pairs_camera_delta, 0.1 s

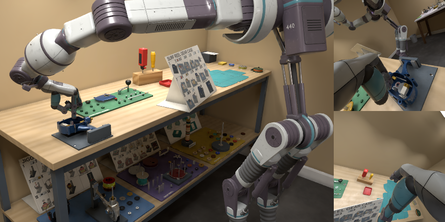R 165 -631 1653, -3 93 37, -43 -35 83, 119, tips 21 -14 152, 30 130 154, 6 130 155. L -390 15 1301, 19 88 43, -93 30 -21, 0, tips 29 -54 100, 26 -60 154, 8 -54 93. Base. Camera 584, 3 -93 -37

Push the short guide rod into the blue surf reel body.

R: position x=+0 y=+0 z=+0 thumb thumb_x=+0 thumb_y=+0 thumb_z=+0 | L: position x=+0 y=-4 z=-2 rotation rx=+0.0 ry=+3.8 rz=+2.6 thumb thumb_x=+0 thumb_y=+0 thumb_z=-1 index index_x=+0 index_y=+0 index_z=+0 middle middle_x=+0 middle_y=+0 middle_z=+0 | base forward=+0 left=+0 turn_left=+0.0
